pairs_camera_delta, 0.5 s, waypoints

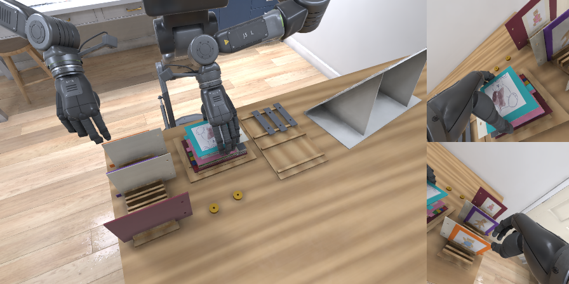R -263 -21 532, 6 72 70, 39 62 -67, 10, tips 15 34 124, 24 60 125, 6 59 125, -10 40 66, -21 39 60. L 2 -21 637, 1 61 79, -39 -73 56, 96, tips 15 16 121, 21 -113 120, 4 -114 123, -13 -111 120, -28 -106 101. Base. Camera 556, 0 -62 -79

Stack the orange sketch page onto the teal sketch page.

R: position x=-1 y=+11 z=+14 rotation rx=+0.1 ry=+0.1 rz=+0.1 grip=+1 thumb thumb_x=+0 thumb_y=+0 thumb_z=+0 index index_x=+0 index_y=+1 index_z=+0 ring ring_x=+0 ring_y=+0 ring_z=+0 little little_x=+0 little_y=+0 little_z=+0 | L: position x=-2 y=+3 z=+12 rotation rx=+0.1 ry=+0.1 rz=+0.4 thumb thumb_x=+0 thumb_y=-11 thumb_z=+3 index index_x=+0 index_y=+5 index_z=+2 middle middle_x=+0 middle_y=+0 middle_z=+0 ring ring_x=+0 ring_y=+4 ring_z=+1 little little_x=+0 little_y=+0 little_z=+0 | base forward=+0 left=+0 turn_left=+0.0
